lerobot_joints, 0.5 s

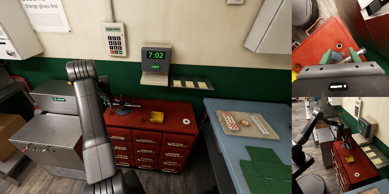R joints 10 62 56 2 63 59, 688 -167 90, -1 3 -100, 94 35 0, 56. Torso joints 482. Base. Camera -93 -45 756, 68 -40 -62, -51 -86 0
{"j1.pos": 9.8, "j2.pos": 61.7, "j3.pos": 56.4, "j4.pos": 2.0, "j5.pos": 62.5, "j6.pos": 58.7, "grip.pos": 51, "t1.pos": 482.0, "forward.pos": 0.0, "left.pos": 0.0, "turn_left.pos": 0.0}

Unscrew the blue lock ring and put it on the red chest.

{"j1.pos": 14.3, "j2.pos": 56.7, "j3.pos": 48.3, "j4.pos": 10.6, "j5.pos": 74.6, "j6.pos": 89.8, "grip.pos": 51, "t1.pos": 481.9, "forward.pos": -0.2, "left.pos": 0.1, "turn_left.pos": 0.0}
